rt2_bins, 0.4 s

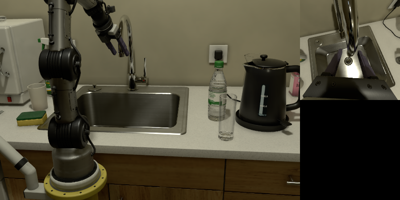R 485 -35 394, 57 -22 -79, -35 -94 0, 50. Camera -703 -328 642, 93 14 -35, 14 -99 -3

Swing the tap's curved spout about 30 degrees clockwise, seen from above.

0 136 125 124 128 128 128 96
